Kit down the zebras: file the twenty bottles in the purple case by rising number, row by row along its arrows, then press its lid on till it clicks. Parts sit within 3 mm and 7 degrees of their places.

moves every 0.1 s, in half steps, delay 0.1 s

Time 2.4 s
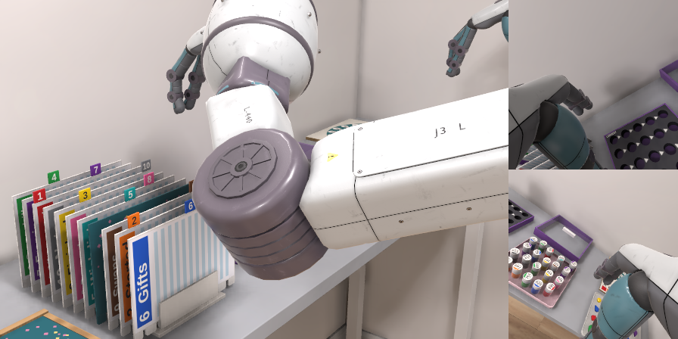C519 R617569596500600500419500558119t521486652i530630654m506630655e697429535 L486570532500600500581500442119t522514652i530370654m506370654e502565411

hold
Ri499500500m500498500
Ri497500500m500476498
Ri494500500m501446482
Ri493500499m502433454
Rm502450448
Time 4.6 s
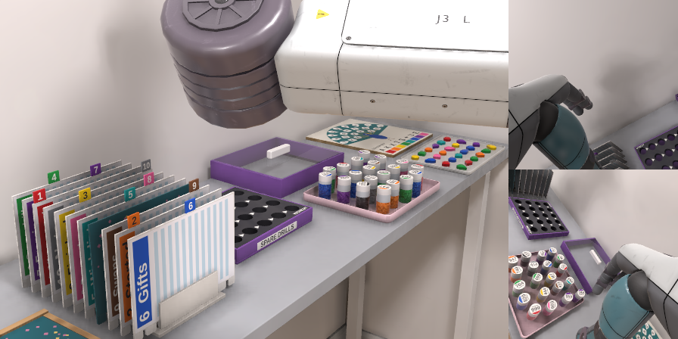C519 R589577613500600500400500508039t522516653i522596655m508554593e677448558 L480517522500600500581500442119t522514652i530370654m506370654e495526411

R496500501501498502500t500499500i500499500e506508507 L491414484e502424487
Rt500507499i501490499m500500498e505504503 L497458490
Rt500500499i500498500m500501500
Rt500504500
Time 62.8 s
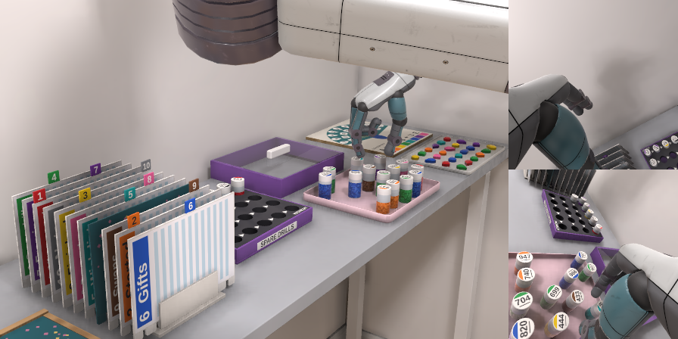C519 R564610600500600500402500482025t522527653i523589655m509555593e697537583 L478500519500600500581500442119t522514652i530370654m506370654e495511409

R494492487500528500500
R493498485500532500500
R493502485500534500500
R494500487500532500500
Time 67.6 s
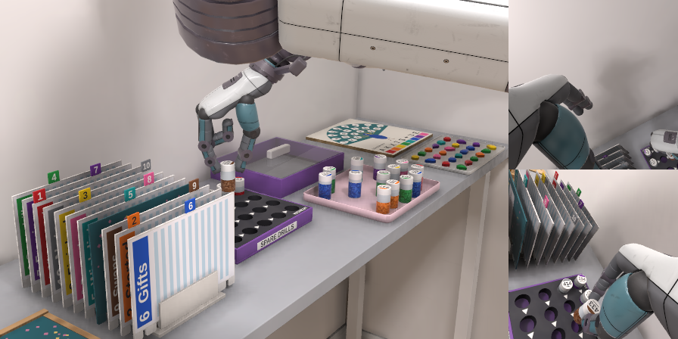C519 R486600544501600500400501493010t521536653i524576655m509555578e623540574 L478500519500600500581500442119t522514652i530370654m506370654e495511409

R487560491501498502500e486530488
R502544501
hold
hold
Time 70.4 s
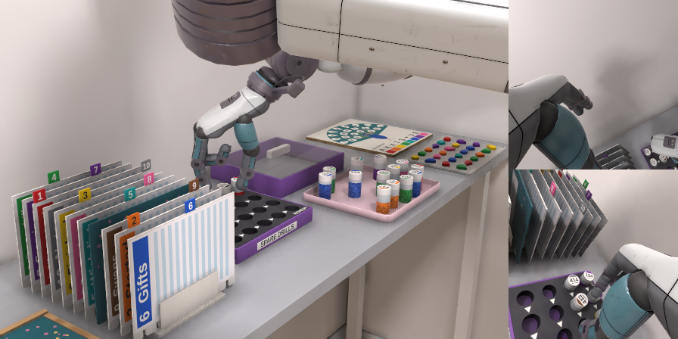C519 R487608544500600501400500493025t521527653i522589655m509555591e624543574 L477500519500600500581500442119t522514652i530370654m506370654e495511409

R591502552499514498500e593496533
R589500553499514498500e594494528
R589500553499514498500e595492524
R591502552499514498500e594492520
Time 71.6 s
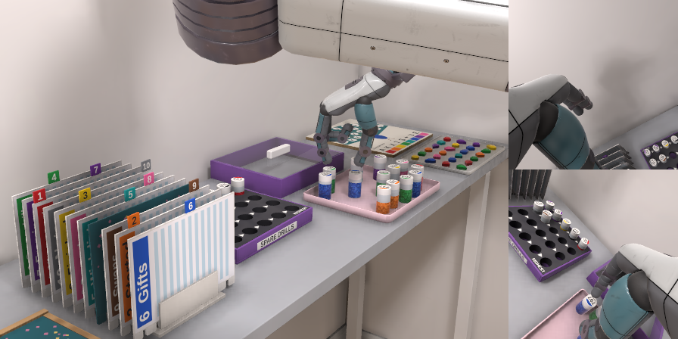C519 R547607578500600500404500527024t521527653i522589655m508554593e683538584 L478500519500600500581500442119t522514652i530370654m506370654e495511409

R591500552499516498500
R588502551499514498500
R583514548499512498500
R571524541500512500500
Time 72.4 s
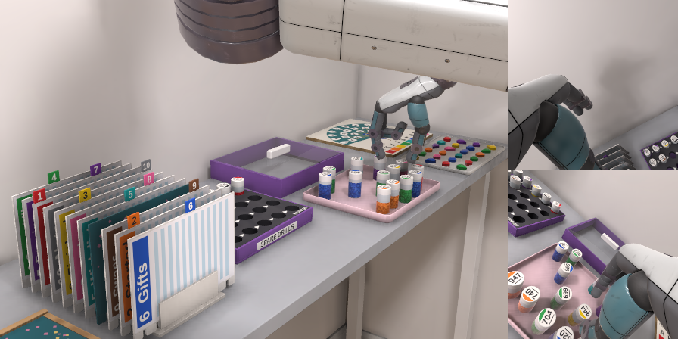C519 R573610594499600500409499541024t521527653i522589655m508554593e711534579 L478500519500600500581500442119t522514652i530370654m506370654e495511409

hold
R498516501t500502500i500497500
R498532501t500505500i501494500
R498538501t500505500i501494500
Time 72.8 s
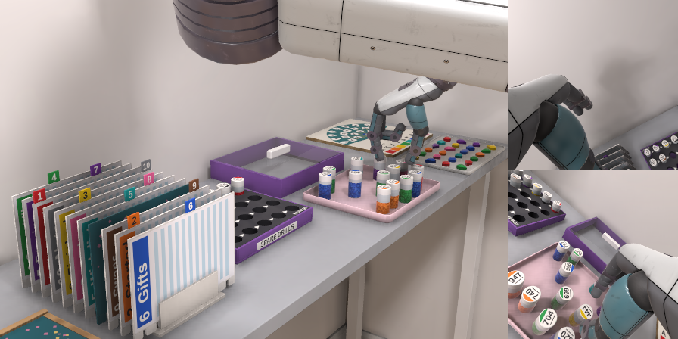C519 R573612593500600500409500541023t521528653i522588655m508554593e710534579 L478500519500600500581500442119t522514652i530370654m506370654e495511409

R501530502t500505500i501494500
R500518500t500504500i500494500
Rt500504500i500494500
R500500500t500504500i500494500
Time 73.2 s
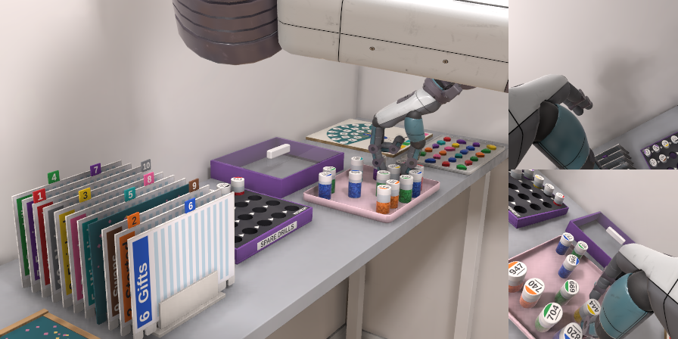C519 R573618594500600500409500541013t522534653i523580655m508554593e709536579 L478500519500600500581500442119t522514652i530370654m506370654e495511409

Rt500501500
Rt500506499i501493498m500500499
Rt501512497i502487496m501500496
R500496500t502518495i503483494
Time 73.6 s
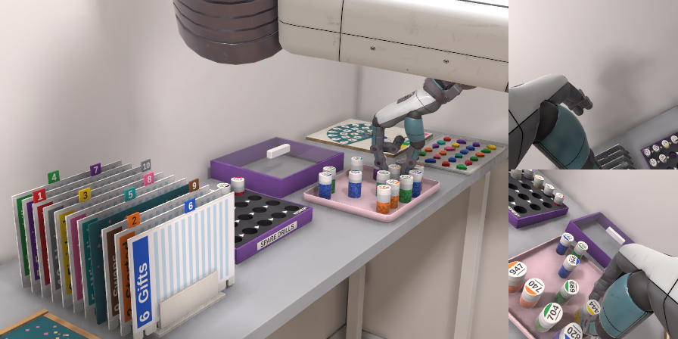C519 R573618594500600500409500541011t521534654i523577656m508554593e709536579 L478500519500600500581500442119t522514652i530370654m506370654e495511409

R500476500m500500496
R500454500t502519494i503482494m500500496
R500432500t502519495m500500496e510476499
R497426497m500500496
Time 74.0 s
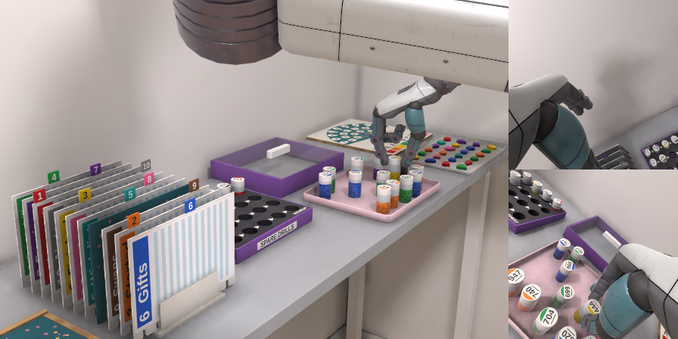C519 R573612594500600500409500541009t521536653i524576655m509554587e710535579 L478500519500600500581500442119t522514652i530370654m506370654e495511409

R468436484500496500500
R440460468499490498500t502518495m500500496
R416480456499484498500
R407496453499484498500m500500496
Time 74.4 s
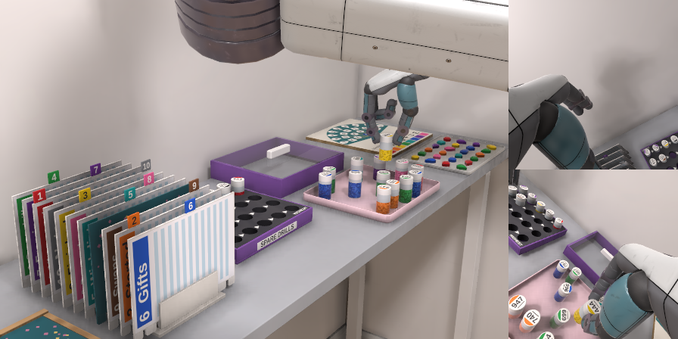C519 R565600589500600500407500536009t521536653i524576655m509554582e706532581 L478500519500600500581500442119t522514652i530370654m506370654e495511409

R404502452500484500500e407510517
R406498451501484502500m500501498
R408496450501484502500
R407502448500482500500
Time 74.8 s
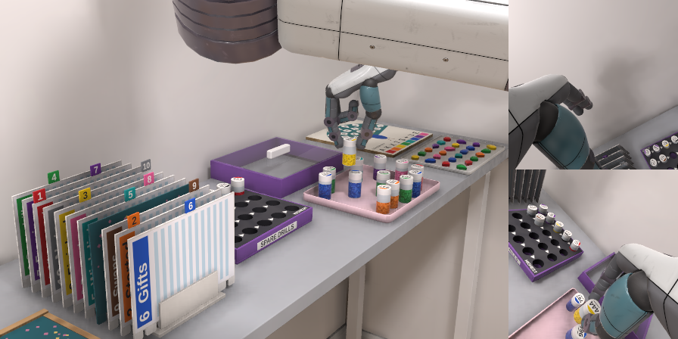C519 R545599579500600500403500525009t521536653i524576655m509555579e687535584 L478500519500600500581500442119t522514652i530370654m506370654e495511409

R406502451500482500500e402510502
R406500451500484500500e406504499
R406498451501484502500e407506495
R406498451501484502500e405510489
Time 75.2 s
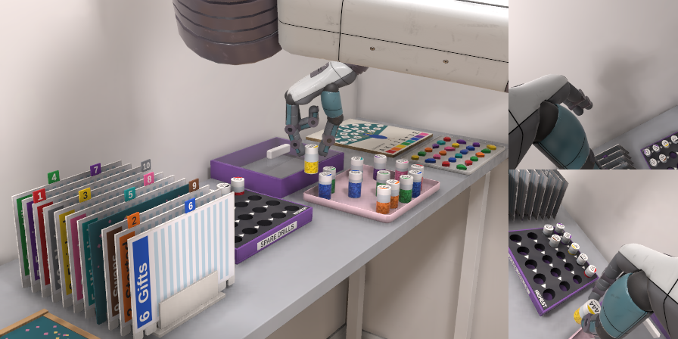C519 R527600570501600500401501514010t521536653i524576655m509555579e666537585 L478500519500600500581500442119t522514652i530370654m506370654e495511409

R408498452501484502500e406508484
R408500450501484502500e404506481
R406502451501484502500e403506477
R407504453500484500500e406508472
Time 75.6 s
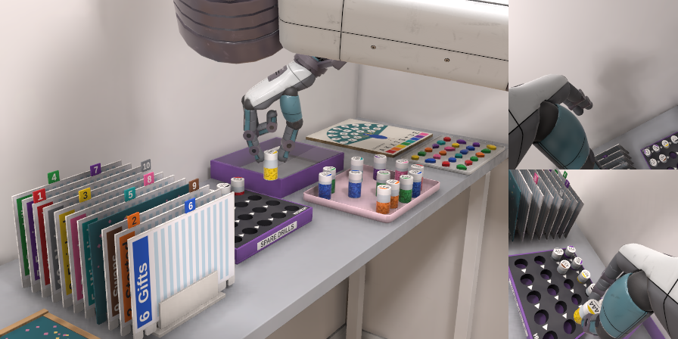C519 R505600558500600500400500501010t521536653i524576655m509555579e646539582 L478500519500600500581500442119t522514652i530370654m506370654e495511409

R414512457500484500500e414512470
R428526461501486502500e426518470
R457550475e458526479
R485560492e486528489
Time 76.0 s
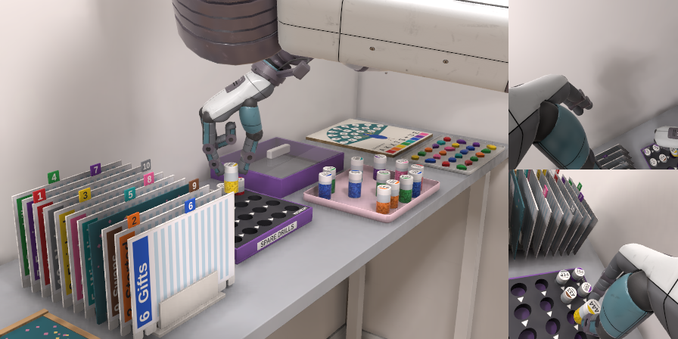C519 R489602550501600500400501491010t521536653i524576655m509555579e627541576 L477500519500600500581500442119t522514652i530370654m506370654e495511409

R502544501
hold
hold
hold
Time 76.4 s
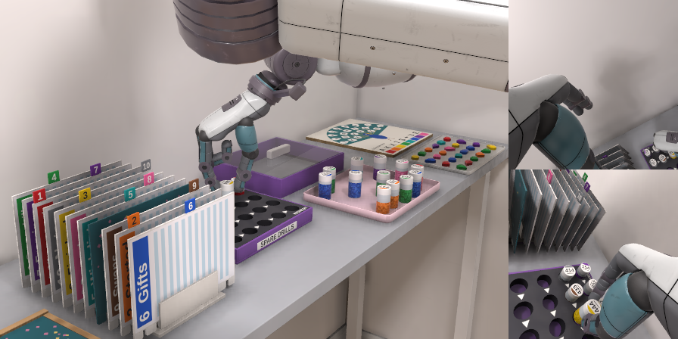C519 R488611550500600500400500490010t521536653i524576655m509555579e625545574 L478500520500600500581500442119t522514652i530370654m506370654e495511409

R498504501t503519495m500501500
R498510501
R498514501
R500514500
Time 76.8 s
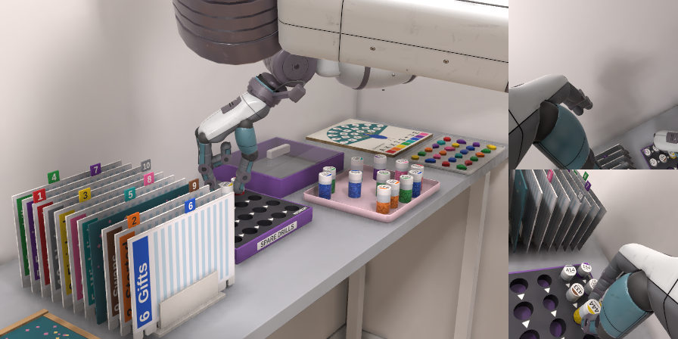C519 R487612549500600500400500490010t522536653i524576655m509556579e625545574 L478500519500600500581500442119t522514652i530370654m506370654e495511409

R500508500
hold
hold
R500518500t502514496i502487496
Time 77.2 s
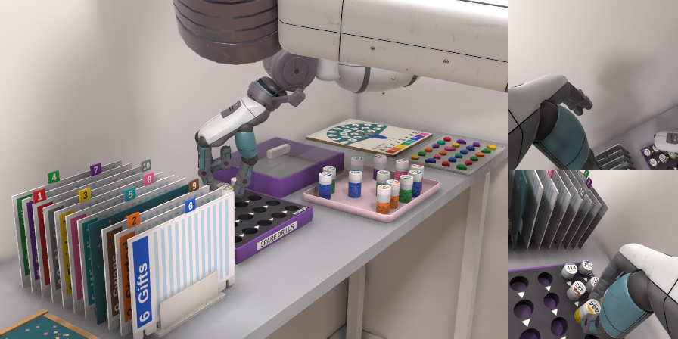C519 R487613550500600500400500490010t522536653i524576655m509556579e625546574 L478500519500600500581500442119t522514652i530370654m506370654e495511409

R500532500t501505499i501496499
R500528500t500499500i500501500
R500510500
Rt500499500i500501500
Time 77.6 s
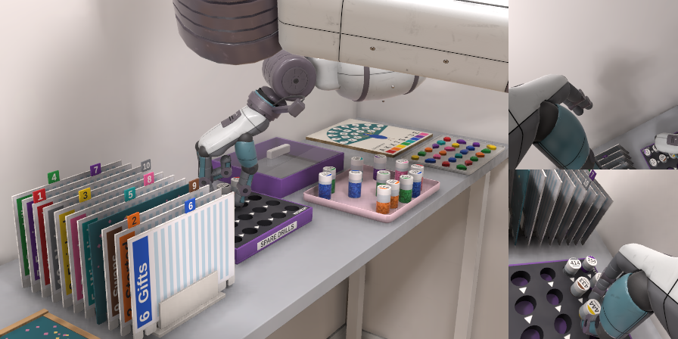C519 R487618550500600500400500490012t521534653i524578655m509556579e624549573 L478500519500600500581500442119t522514652i530370654m506370654e495511409

hold
R500498500t500497500i499503500
R498492501t500493500i498508500m500499504
R498472501t500491500i498511499m500500507
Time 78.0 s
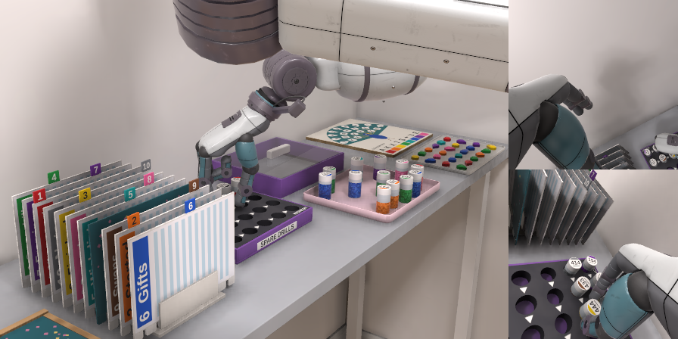C519 R487618549500600500400500490014t521533653i524579655m509556579e625549573 L478500519500600500581500442119t522514652i530370654m506370654e495511409

R500456500t500495500i499508500m500496507
R502460499t500499500m500499507e502478506
R505476503m500500507e504482505
R528480523500502500500e532484516
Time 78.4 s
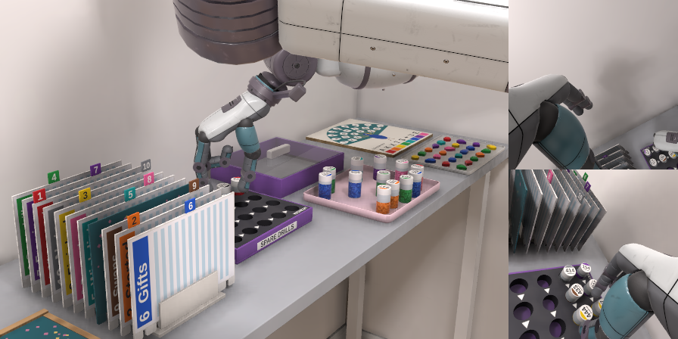C519 R488611549500600500401500490025t521526653i522589655m509553588e625546574 L478500519500600500581500442119t522514652i530370654m506370654e495511409

R557478545500504500500t500501500m500500503e560488526
R581484561498506501500m500500502e583490532
R589494565498506501500e590492529
R591500567499506498500e593492526
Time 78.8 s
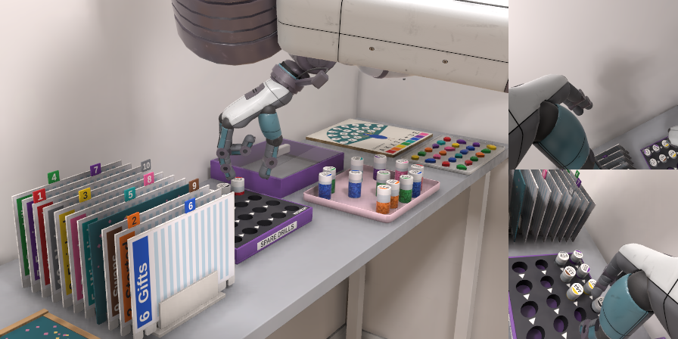C519 R500607559499600500400499493024t521527653i522590655m509554592e636543579 L478500519500600500581500442119t522514652i530370654m506370654e495511409

R589500567499506498500e594494522
R587500568499506498500e593490518
R587500568500506500500
R589500567499506498500
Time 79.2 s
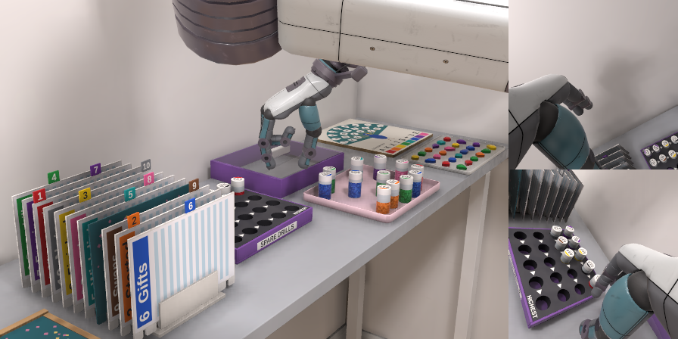C519 R519607573500600500400500498024t521527653i522589655m509554593e656541584 L477500519500600500581500442119t522514652i530370654m506370654e495511409

R591500567499506498500
R589500565499506498500e587486503
R589502567500506500500e584484500
R587500568500506500500e582486496
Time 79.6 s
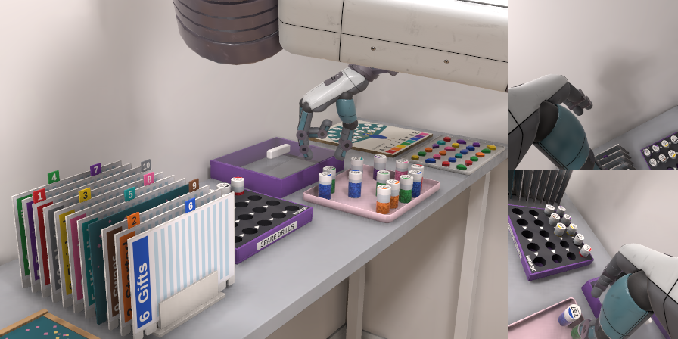C519 R536607585500600500400500502024t521527653i522589655m509554593e675540585 L478500519500600500581500442119t522514652i530370654m506370654e495511409

R589502567499506498500e579488493
R589500567499506498500e577486492
R589502565
R581514561500504500500
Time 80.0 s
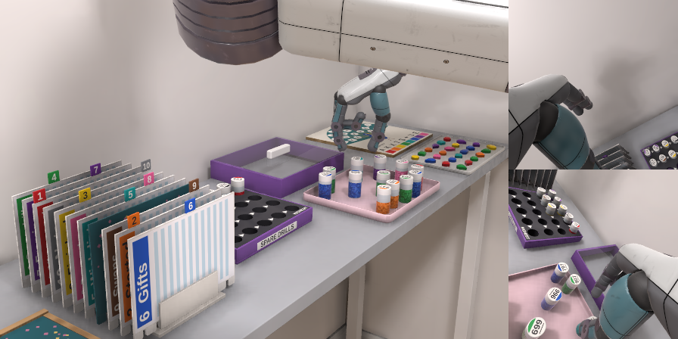C519 R557607601500600500400500506024t521527653i522589655m509554593e692537584 L478500519500600500581500442119t522514652i530370654m506370654e495511409

R570522554500506500500
R543520531
R514508511
R498502501
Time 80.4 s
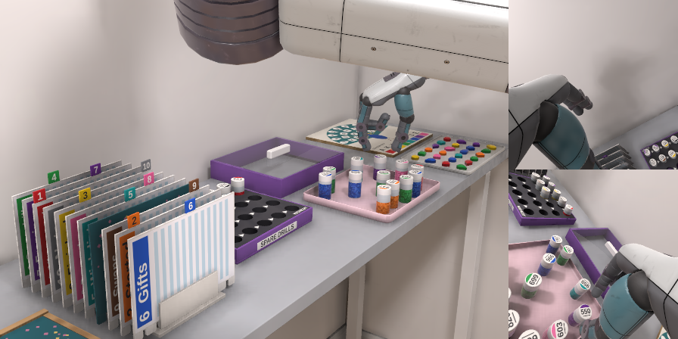C519 R569610610499600500400499509024t521527653i522589655m509554593e703536581 L478500519500600500581500442119t522514652i530370654m506370654e495511409

hold
R500502500t500502500i500496500
R500516500t500505500i501493500
R498532501t500505500i501493500
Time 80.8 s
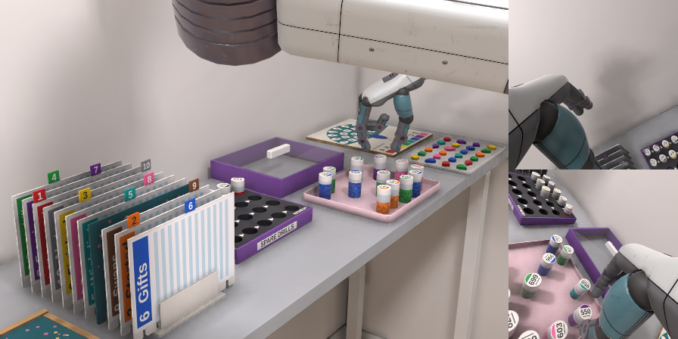C519 R569611610500600500400500509023t521528653i522588655m509554593e703536581 L478500519500600500581500442119t522514652i530370654m506370654e495511409

R498536499t500505500i501493500
R498530501t500504500i501493500
R500518500t500504500i501494500
Rt500504500i501493500
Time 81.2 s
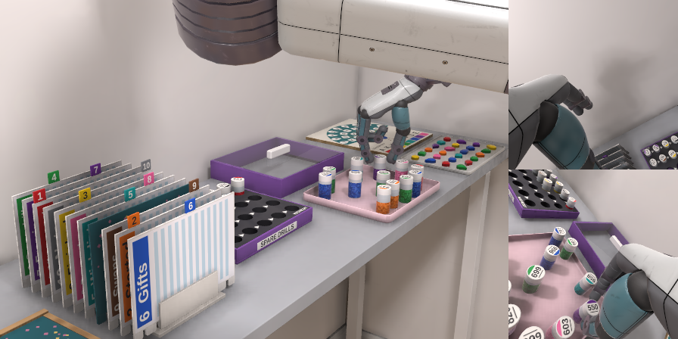C519 R568617610500600500400500509013t522533653i523580655m509554593e702538581 L478500519500600500581500442119t522514652i530370654m506370654e495511409

Rt500502499i500496499
Rt500509498i501490497m500500497
Rt501516495i502484494m500499496
Rt502518495i503483494
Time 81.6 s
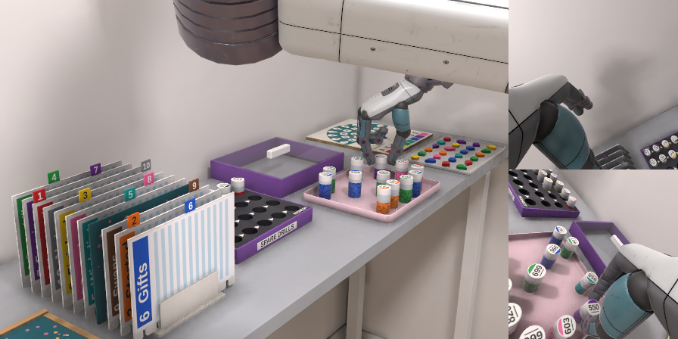C519 R569618610500600500400500509011t521534653i524576655m509554592e702538581 L478500519500600500581500442119t522514652i530370654m506370654e495511409

R500496500t502519495i503483494m500500496
R500476500m500500496
R500452500m500500496e504480501
R500432500m500500496
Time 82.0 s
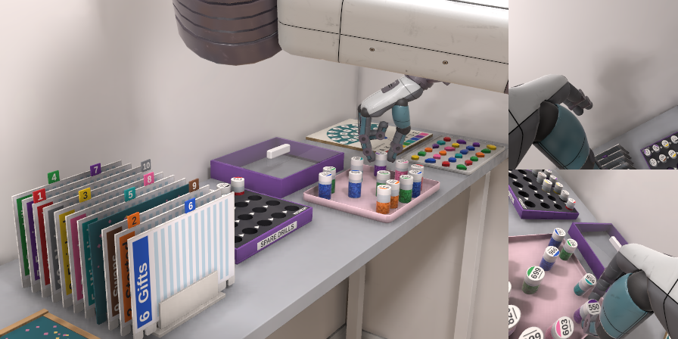C519 R568615610500600501400500509009t521535653i524576655m509554586e702538581 L478500519500600500581500442119t522514652i530370654m506370654e495511409

R496426495
R470438478498498499500m500500496
R440458460498496499500
R416482444500494500500m500500497
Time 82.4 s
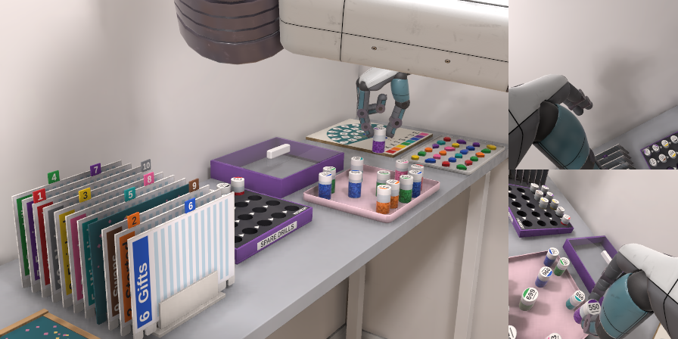C519 R565601607500600500400500508009t521535653i524576655m509554582e702534582 L478500519500600500581500442119t522514652i530370654m506370654e495511409

R408494438502492499500e427504514
R405500434500492500500m500501498e418504512
R407498434500494500500
R407500434500494500500
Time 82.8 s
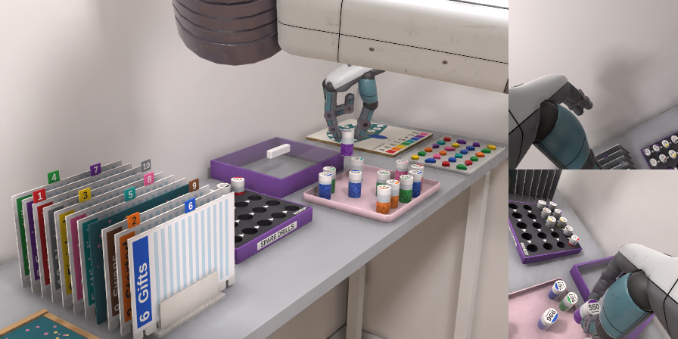C519 R545600594500600500400500503010t521535653i524576655m509555579e686535584 L477500519500600500581500442119t522514652i530370654m506370654e495511409

R407500434500492500500
R408502436501492502500e414506499
R408500436501494502500e411502495
R408500436501494502500e405506491
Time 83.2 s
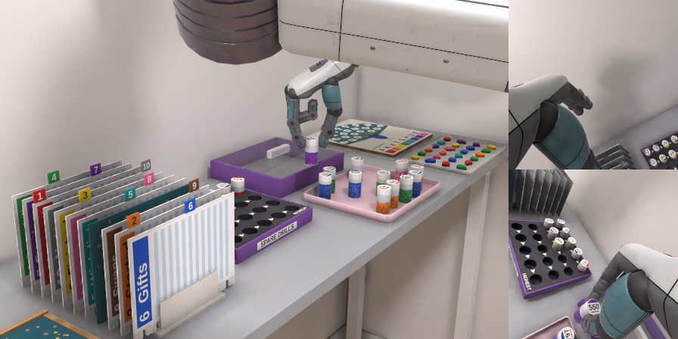C519 R526600581500600500400500498010t521535653i524576655m509555579e668538585 L478500519500600500581500442119t522514652i530370654m506370654e495511409

R407498434500494500500e406508486
R407498434500492500500e407506482
R410502435501492502500e408506480
R416514442501494502500
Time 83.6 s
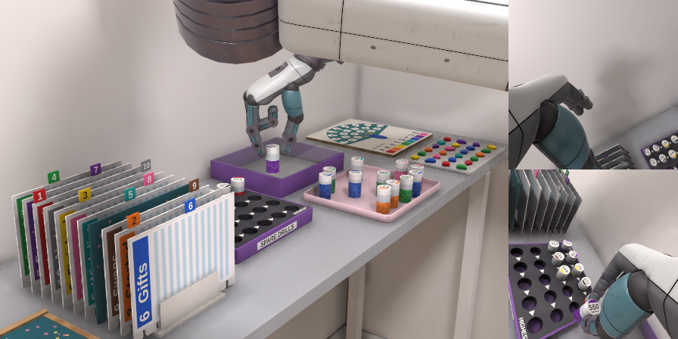C519 R506599567501600500400501493010t521535653i524576655m509555579e647539582 L478500519500600500581500442119t522514652i530370654m506370654e495511409

R428530448501496502500
R457548469
R486560489
R501542502
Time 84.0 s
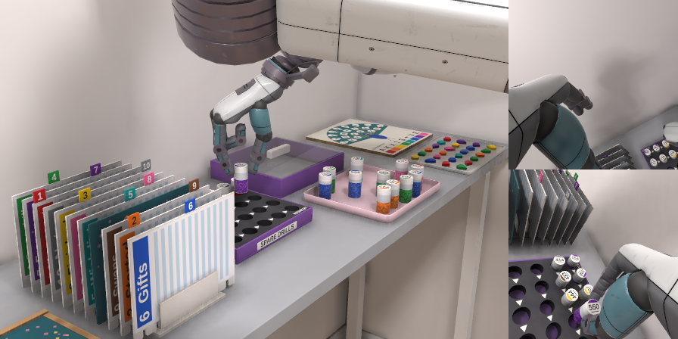C519 R494607558500600500400500490010t521535653i524576655m509555579e632543578 L477500519500600500581500442119t522514652i530370654m506370654e495511409

hold
R501500502t503518495m500501499
hold
hold
